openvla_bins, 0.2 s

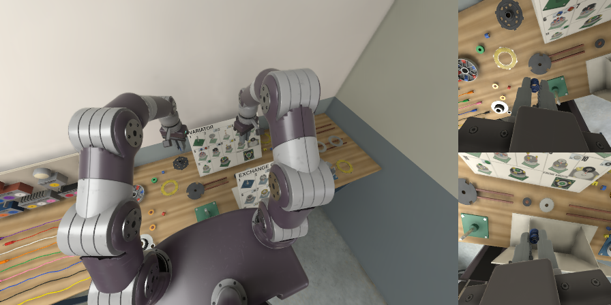R 69 -63 744, -1 57 82, 76 -53 38, 14. L -216 -27 725, 0 58 82, 98 14 -10, 14. Base. Camera 1755, 0 -57 -82

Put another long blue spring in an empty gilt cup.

128 128 128 128 128 128 16 128 128 128 128 128 128 17 118 93 128
